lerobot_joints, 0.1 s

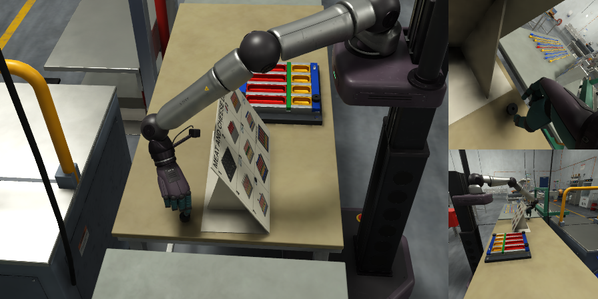R joints -33 92 -28 42 -108 -71 52, 560 329 913, 0 0 -100, -50 86 0, 23, tips 15 20 124, 15 74 125, 7 43 74, -9 40 66, -21 39 60. Torso joints 930. Base. Camera 324 1269 2058, 9 -71 -70, -100 -9 -3
{"j1.pos": -32.7, "j2.pos": 91.5, "j3.pos": -27.5, "j4.pos": 41.7, "j5.pos": -107.9, "j6.pos": -71.1, "j7.pos": 51.8, "grip.pos": 24, "thumb_x.pos": 14.7, "thumb_y.pos": 20.4, "thumb_z.pos": 124.2, "index_x.pos": 14.7, "index_y.pos": 73.7, "index_z.pos": 125.2, "middle_x.pos": 6.7, "middle_y.pos": 43.0, "middle_z.pos": 74.3, "ring_x.pos": -9.5, "ring_y.pos": 40.2, "ring_z.pos": 66.1, "little_x.pos": -21.3, "little_y.pos": 38.8, "little_z.pos": 59.5, "t1.pos": 929.6, "forward.pos": 0.0, "left.pos": 0.0, "turn_left.pos": 0.0}

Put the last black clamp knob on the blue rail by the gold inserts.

{"j1.pos": -32.8, "j2.pos": 91.7, "j3.pos": -27.4, "j4.pos": 41.6, "j5.pos": -107.7, "j6.pos": -70.8, "j7.pos": 52.0, "grip.pos": 24, "thumb_x.pos": 14.7, "thumb_y.pos": 19.9, "thumb_z.pos": 124.4, "index_x.pos": 14.8, "index_y.pos": 74.0, "index_z.pos": 125.1, "middle_x.pos": 6.6, "middle_y.pos": 43.2, "middle_z.pos": 73.7, "ring_x.pos": -9.5, "ring_y.pos": 40.2, "ring_z.pos": 66.1, "little_x.pos": -20.9, "little_y.pos": 38.8, "little_z.pos": 59.4, "t1.pos": 929.6, "forward.pos": 0.0, "left.pos": 0.0, "turn_left.pos": 0.0}
